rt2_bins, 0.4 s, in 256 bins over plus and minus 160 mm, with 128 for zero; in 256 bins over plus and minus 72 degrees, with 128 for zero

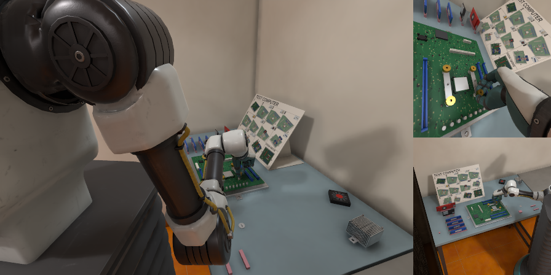R 468 -320 56, 3 0 -100, 96 -29 3, 8, tips 15 35 124, 24 58 125, 6 58 126, -10 40 59, -21 39 54. Base. Camera -192 -312 510, 90 16 -41, 15 -99 -6

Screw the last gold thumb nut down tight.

0 128 128 129 128 128 48 255 128 128 128 128 128 128 128 128 128 128 129 127 128 129 127 128 128 128
